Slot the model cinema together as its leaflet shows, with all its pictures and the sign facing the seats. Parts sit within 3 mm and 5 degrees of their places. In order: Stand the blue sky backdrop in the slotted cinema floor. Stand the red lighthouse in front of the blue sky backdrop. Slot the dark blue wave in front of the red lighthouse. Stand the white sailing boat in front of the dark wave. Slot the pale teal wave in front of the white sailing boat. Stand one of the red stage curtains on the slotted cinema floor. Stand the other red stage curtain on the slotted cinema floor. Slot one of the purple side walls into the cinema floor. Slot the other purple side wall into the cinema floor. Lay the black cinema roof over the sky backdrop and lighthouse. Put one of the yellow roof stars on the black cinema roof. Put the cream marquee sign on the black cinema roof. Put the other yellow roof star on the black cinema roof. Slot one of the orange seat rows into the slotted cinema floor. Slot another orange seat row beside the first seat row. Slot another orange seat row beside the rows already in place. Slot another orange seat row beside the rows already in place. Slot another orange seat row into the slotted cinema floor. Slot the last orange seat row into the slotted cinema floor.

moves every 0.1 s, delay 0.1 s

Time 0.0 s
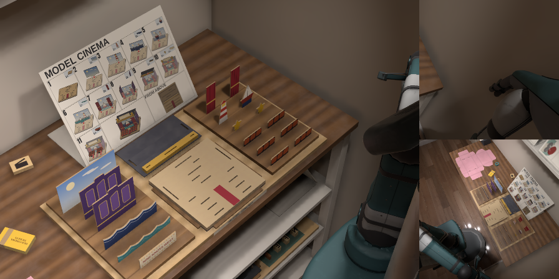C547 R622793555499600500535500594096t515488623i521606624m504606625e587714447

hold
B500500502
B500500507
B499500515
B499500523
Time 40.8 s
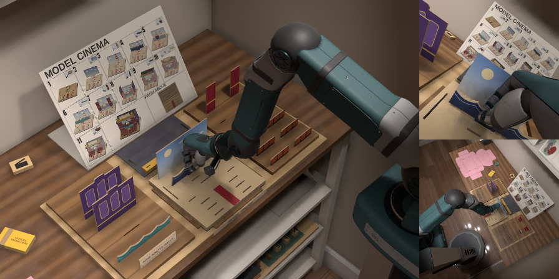C547 R484830531476597504435481574000t515539624i517552625m506545563e539702493

R499502501502500503500
R499503501502500503500
R499503501502500503500
R500503500503500503500
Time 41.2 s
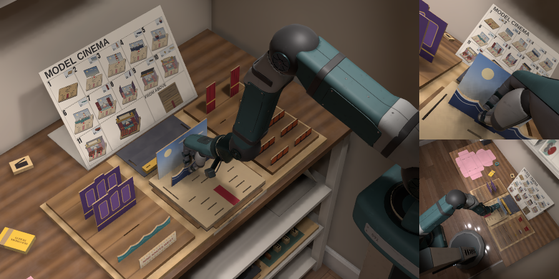C547 R483831531473596507436477573000t515539624i517552625m506545563e538704493

R500504500503500503500
R500503500502500502500
R499501501
hold
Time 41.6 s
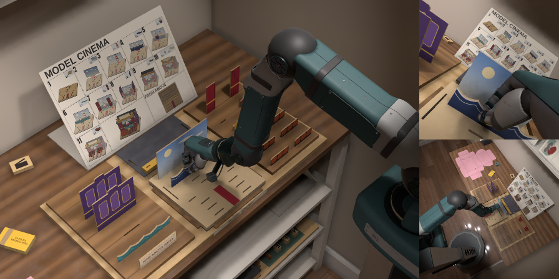C547 R483832532470595509437473573000t515539624i517552625m506545563e537706494

R500500500
Rt501505498i501495498
Rt500502500i500498500
Rt500499500i500501500
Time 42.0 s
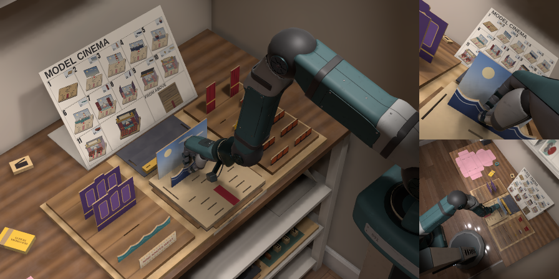C547 R483832532470595509437473573000t515539624i517553625m506545563e537706494

Rt500497500i500503500
Rt500496500i500503499
hold
Rt500499500i499504500m500500502
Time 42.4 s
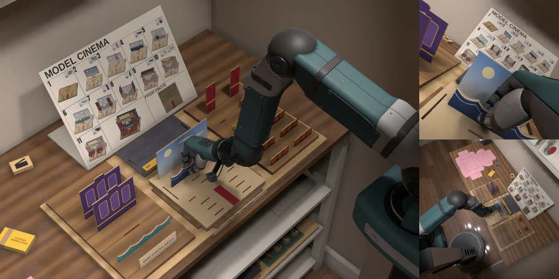C547 R483832532470595509437473573000t515535624i516556625m506545563e537706494

R500500500m500500504
R500499500t500499500m500499504
R500492500m500499507
R500484500i500501500m500500504
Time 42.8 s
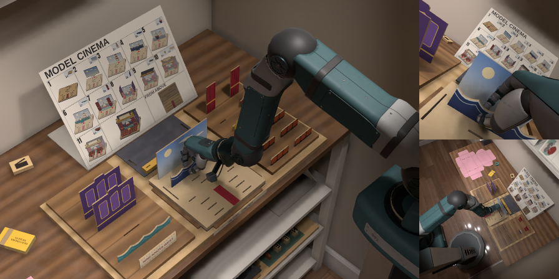C547 R483832532470595509437473573002t515535624i516559625m506544567e537706494

R501478499m500501504
R504476498t500498500i500502500m500500502
R506473502500500499500m500500502
R508471508501501498500m500500502
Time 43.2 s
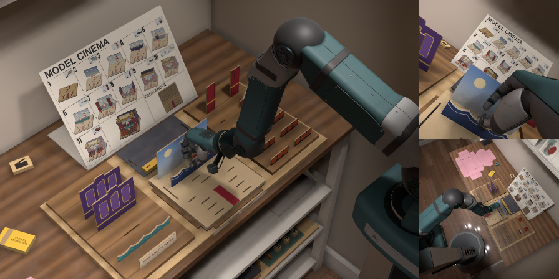C547 R484823531470595510437473573004t515533624i516560625m506544572e540698492

R512472518502501496500m500500502
R515476528503501494500
R520480537504501492500
R523484543504501491500
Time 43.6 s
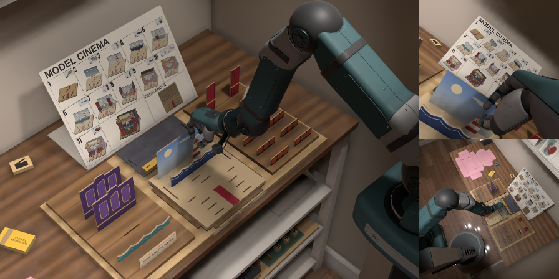C547 R489812540476596513436474573005t515532624i516561625m506544574e546688492

R525489546505501491500
R526495548504501491500
R527501549504501490500
R527504549504500490500
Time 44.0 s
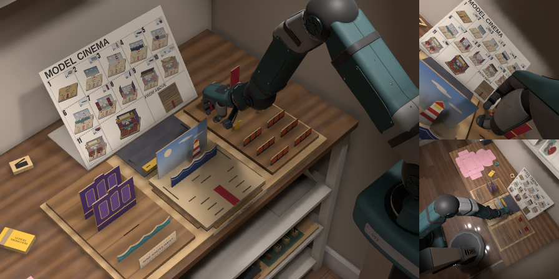C547 R501809562491598520434479572005t515532624i516561625m506544574e555687499

R528506549503500490500
R528506549503500490500
R527507548503499490500
R527507548503499490500
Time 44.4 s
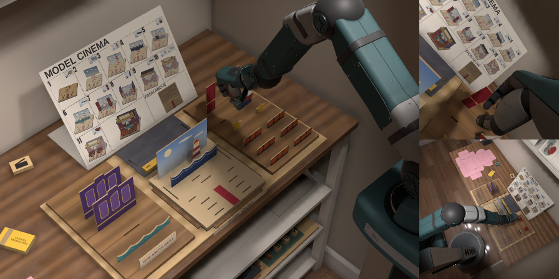C547 R511811579503597523431485571005t515532624i516561625m506544574e559691505

R526506546502498491500
R524506542502498492500
R518506531501499494500
R512507519501499496500
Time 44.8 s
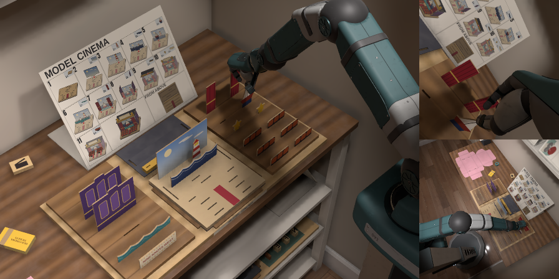C547 R522814599515595526428493569005t515532624i516561625m506544574e564701513

R506504508
R502501503
hold
hold
R501504499
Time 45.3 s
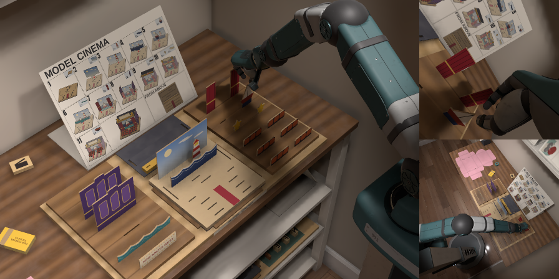C547 R523815601517595527427494568005t515532624i516561625m506544574e565703514

R501509498
R501516498
R500519499t500504500i500496500
R499517500
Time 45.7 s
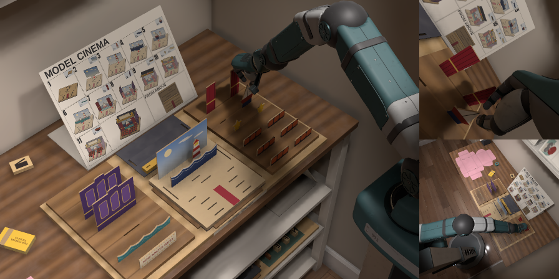C547 R523819600517595527427494568005t515532624i516561625m506544574e565705515

R499511500i500496500
R500505500t500504500i500495500
hold
Rt500503500i501495500
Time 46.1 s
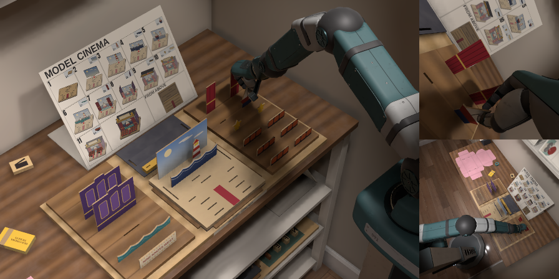C547 R523824600517595527427494568000t515537624i516557626m506544574e564710516

Rt500504500i501495500
Rt500501500i500498499
Rt501504498i501495497m500500499
R500499500t501508496i501492496m500500497
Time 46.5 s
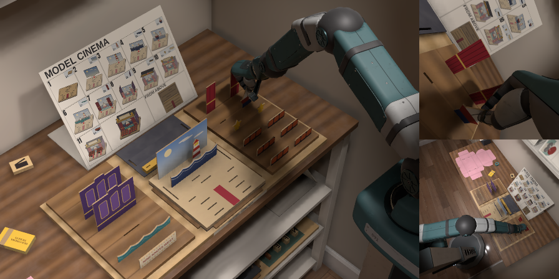C547 R523824600517595527427493568000t515538625i517553626m506544574e564710516

R500492500t501509497i501493497
R501484499m500500497
R504478494m500500497
R508475489m500500497
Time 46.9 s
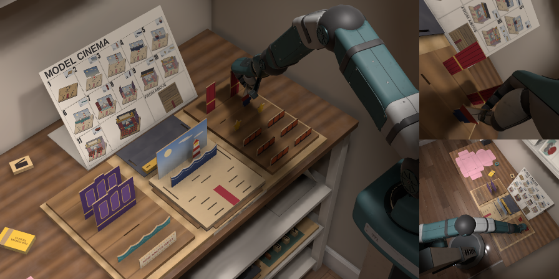C547 R523821600517595527427493568000t515539624i516553625m506544571e564707515

R513473483m500500497
R517475478500501500500m500500497
R519484474m500500497
R521494472500501500500m500500497
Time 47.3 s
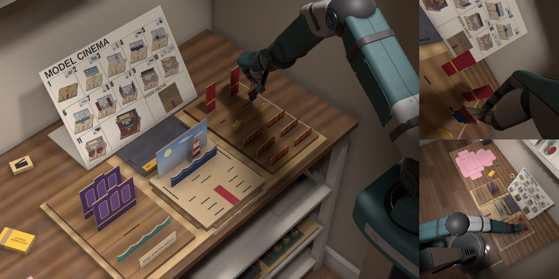C547 R529810592517595527428493569000t515540624i516553625m506544567e568691510

R524501469
R526504467499502500500m500501498
R523504471
R516503479
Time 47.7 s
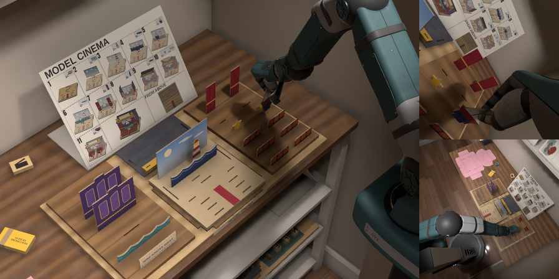C547 R537810581517595527429493570000t515540624i516553625m507544564e571686507

R508502489
hold
R501500500500500500500
hold
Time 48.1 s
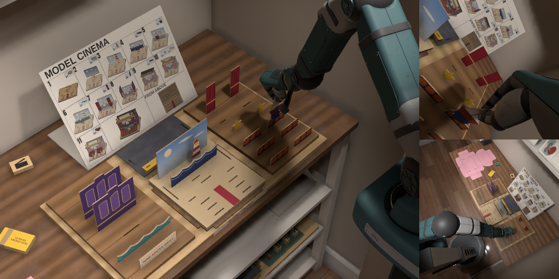C547 R542810575518595527430493571000t515540624i516553625m507545563e572683506

hold
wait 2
B503500500
B511500500
B523500500
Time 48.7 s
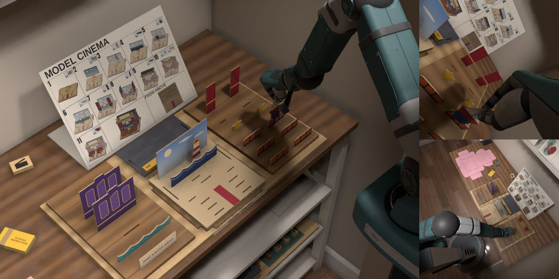C547 R541811575518595527430493571000t515540624i516553625m506545563e571683505

B536500500
B547500500
B556500500
B562500500
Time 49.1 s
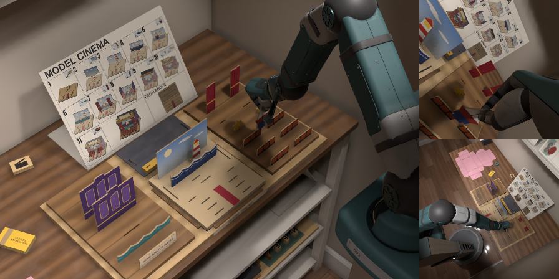C547 R527811562518595527430493571000t515540624i516553625m507545563e557683493

B566500500
B569500500
B568500500
B564500500
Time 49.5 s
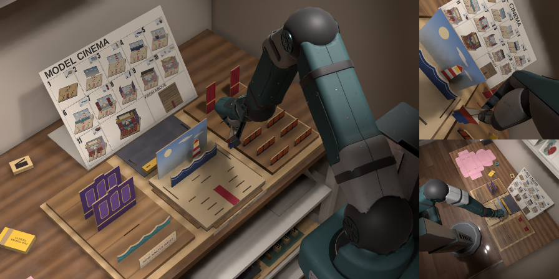C547 R509810546518595527430493571000t515540624i516553625m507545563e542683479

B558500500
B550500500
B540500500
B529500500
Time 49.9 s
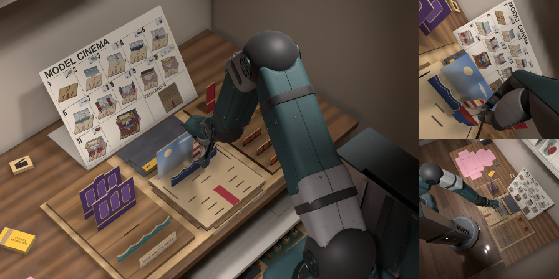C547 R492810530518595527430493571000t515540624i516553625m507545563e524683463

B516500500
hold
hold
hold
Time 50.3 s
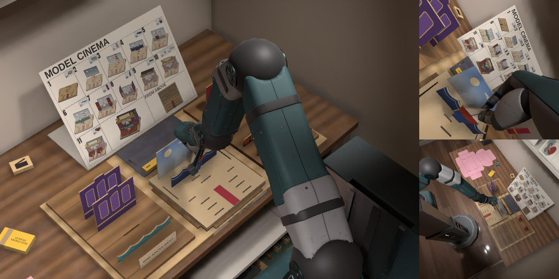C547 R488810527518595527430493571000t515540624i516553625m507545563e518683457

hold
hold
hold
hold
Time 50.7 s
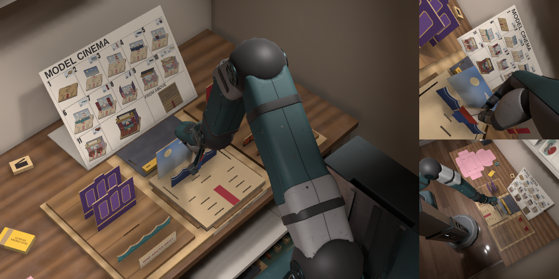C547 R488810527518595527430493571000t515540624i516553625m506545563e518683457

R500508502501501501500
R500517503502502502500
R500521504
R499518504501501501500
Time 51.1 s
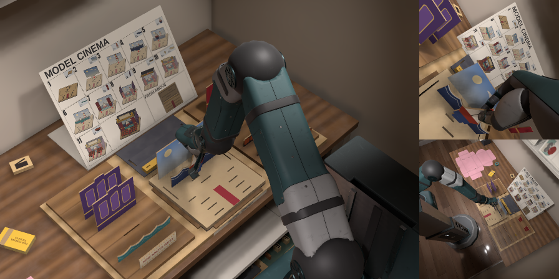C547 R488815528516595528431491572000t515540624i516553625m507545563e517686459

R499513502
R500507501
R500503500
hold
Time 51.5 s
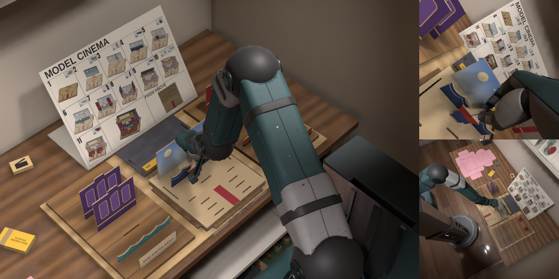C547 R488820529516595528431490572000t515540624i516553625m507545563e516691462

hold
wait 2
R500500499501500501500
hold
R500502500500500500500
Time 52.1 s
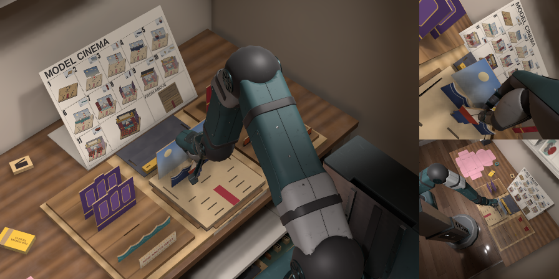C547 R488820528515594529432489572000t515540624i516553625m507545563e516691462

R500503500
R500504500
hold
hold
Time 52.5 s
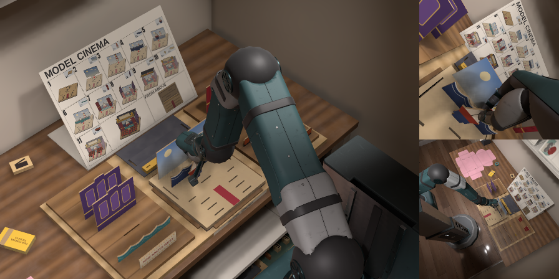C547 R488821528516595529431490572000t515540624i516553625m507545563e516692463

hold
R500501500
R500503500
R500505500
R500506500
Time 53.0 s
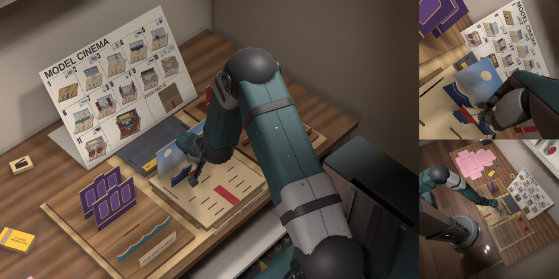C547 R487822528516595529431490572000t515540624i516553625m507545563e516693463

hold
hold
hold
Rt501503499i501496499
Rt499500500i500499500
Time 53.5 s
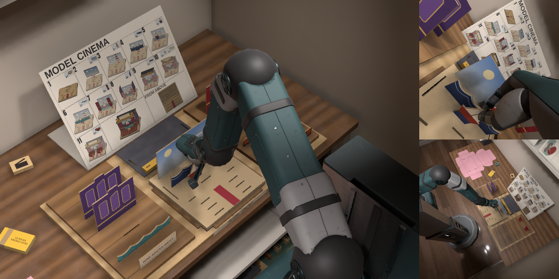C547 R487823528516595529431490572000t515540624i516553626m507545563e515694464

Rt500498500i500502500
Rt500496500i499504500
Rt500493500i499508499m500500502
Rt500493500m500499505
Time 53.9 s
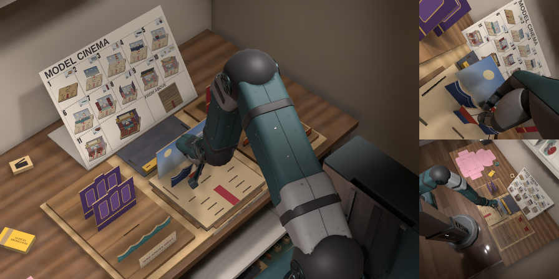C547 R487823528516595529431490572000t515537624i516556626m507545563e515694464

Rt500497500m500500505
Rm500499506
R500496500m500501504
R500488500m500500502
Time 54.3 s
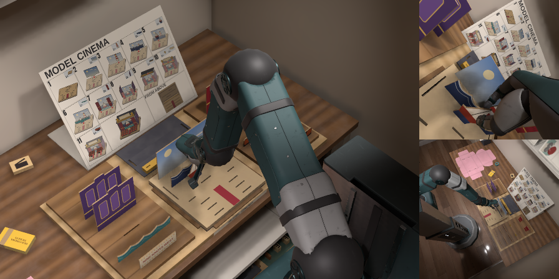C547 R487823528516595529431490572006t515532624i515562625m507544571e516694463

R500482499m500500502
R501479498
R500483495
R496490489499500501500m499500502
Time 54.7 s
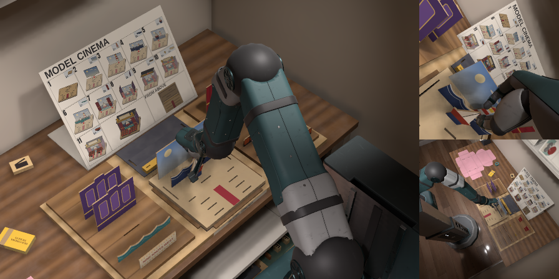C547 R488815527515595529431489572006t515532624i515562625m507544572e517688460

R489500479497500503500
R483507469496500504500
R479512462495499504500m500500501
R476514458495498504500
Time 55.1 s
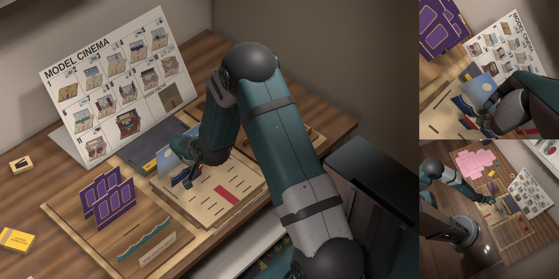C547 R483816518511596525432489572006t515532624i515562625m506544574e514686458

R475516457494498505500
R474517457494498505500
R474516457494498504500
R475515458494498504500
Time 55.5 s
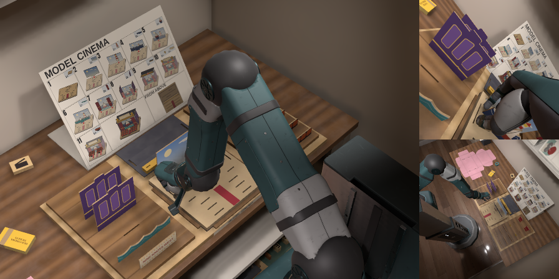C547 R473823500505598517430491571005t515532624i515562625m506544574e506688455

R478514463495498503500
R483511472496498502500
R489506482
R495502491499500501500
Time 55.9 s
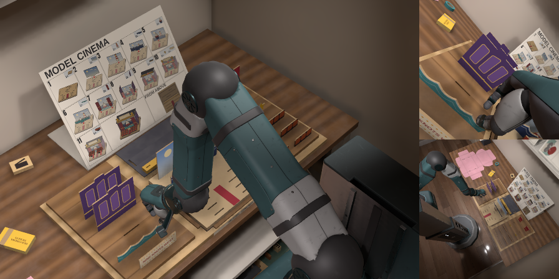C547 R465828486501599511429493570005t515532624i515562625m506544574e498691451

hold
R499500499500500500500
hold
hold
R500506500
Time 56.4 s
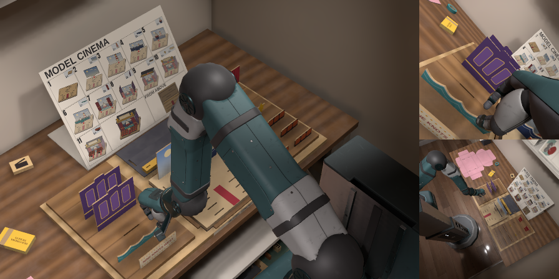C547 R464828485500599511429493570005t515532624i515562625m506544574e497691450

R500512500
R500515500
R500515500t500504500i500497500
R501512499
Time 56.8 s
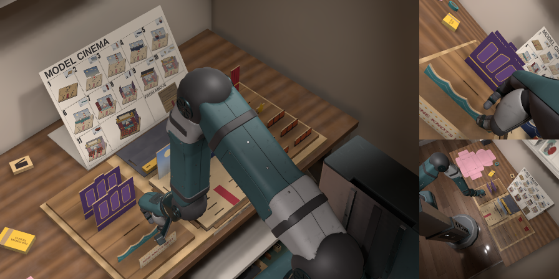C547 R464833485500599511428493570005t515532624i515562625m506544574e496695452

R500508500i500497500
R500503501500500500500t500503500i500496500
R500501500t500503500
Rt500503500i500496500
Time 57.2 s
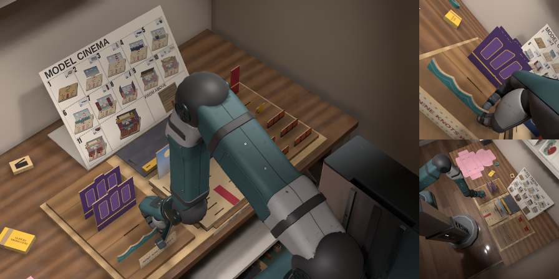C547 R464836485500599510429493570000t515537624i516558625m506544574e495698453

Rt500503500i500496500
Rt500503500i500496500
Rt500502500i501495500
Rt500502499i500497499m500500499
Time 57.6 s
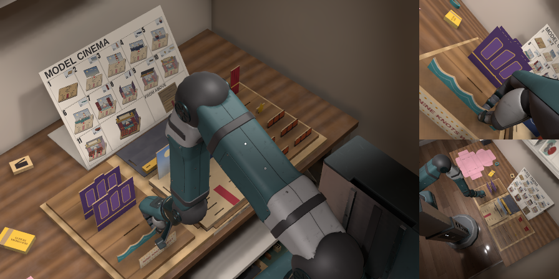C547 R464836485500599510428493570000t515539624i516555626m506544574e495698453

Rt501506498i501494497m500500497
Rt501508497i502492496
Ri501494497m500500497
Rt501510497i502492497m500500497
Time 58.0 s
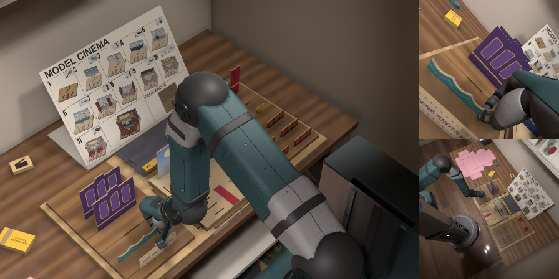C547 R464836485500599510429493570000t515540624i517553625m506544572e495698453

R500499500m500500497
R500492500t500508498i501491497m500500497
R499483501m500500497
R498479504500500499500i501490497m500500497
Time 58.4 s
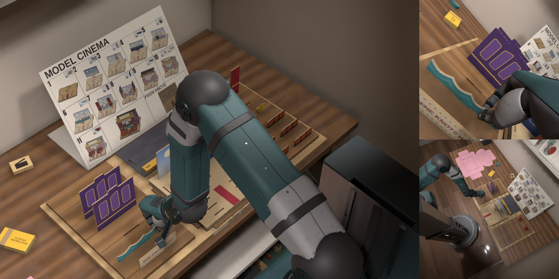C547 R464834485500599510429493570000t515541624i517554626m506544568e495697453

R498482507499500499500t501508498m500500497
R498490506m500500497
hold
R500500500i501491497m500501498
